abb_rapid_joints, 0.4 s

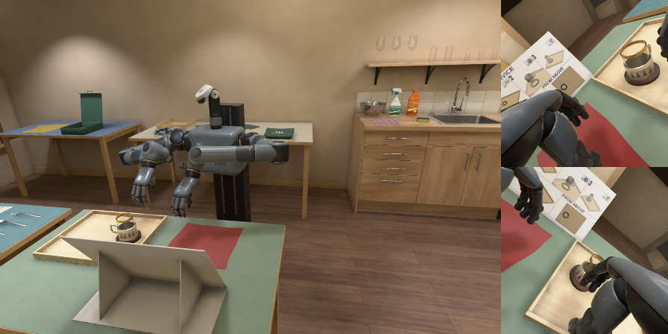R joints 42 66 -37 141 49 -91 68, 496 -141 129, 0 0 -100, 100 6 0, 55, tips 17 13 123, 27 85 125, 6 85 124, -16 85 121. L joints 80 65 -65 112 -114 74 -118, 536 67 124, 1 -1 -100, -99 11 -1, 56, tips 17 -12 124, 27 -85 125, 6 -83 125, -16 -85 121. Torso joints 532. Base. Camera 1426 697 704, -88 -32 -36, -33 94 -3
T_ROB_R: MoveAbsJ [41.9,66.4,-36.8,140.7,49.1,-90.7,68.0], vmax, fine, tool0;
T_ROB_R: g_MoveTo 55.1;
T_ROB_R: Set_thumb [17.0,13.5,123.1];
T_ROB_R: Set_index [27.0,85.1,124.9];
T_ROB_R: Set_middle [5.6,85.1,124.4];
T_ROB_R: Set_ring [-16.0,85.1,121.2];
T_ROB_L: MoveAbsJ [80.4,65.2,-65.3,111.8,-113.9,73.7,-118.3], vmax, fine, tool0;
T_ROB_L: g_MoveTo 55.7;
T_ROB_L: Set_thumb [17.0,-12.1,123.8];
T_ROB_L: Set_index [27.1,-85.4,125.4];
T_ROB_L: Set_middle [5.6,-83.1,124.6];
T_ROB_L: Set_ring [-16.0,-84.6,121.4];
Set_torso [531.7];
Set_base [0.0,0.0,0.0];

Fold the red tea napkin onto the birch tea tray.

T_ROB_R: MoveAbsJ [51.5,48.9,-54.0,135.6,37.4,-97.3,76.4], vmax, fine, tool0;
T_ROB_R: g_MoveTo 57.8;
T_ROB_R: Set_thumb [16.8,9.5,122.7];
T_ROB_R: Set_index [27.3,84.2,125.0];
T_ROB_R: Set_middle [5.6,83.9,124.6];
T_ROB_R: Set_ring [-16.1,84.5,121.2];
T_ROB_L: MoveAbsJ [71.8,87.5,-64.2,127.6,-113.9,68.0,-114.5], vmax, fine, tool0;
T_ROB_L: g_MoveTo 58.5;
T_ROB_L: Set_thumb [17.0,-9.2,123.9];
T_ROB_L: Set_index [27.0,-84.1,125.3];
T_ROB_L: Set_middle [5.6,-84.5,124.8];
T_ROB_L: Set_ring [-16.2,-84.4,121.4];
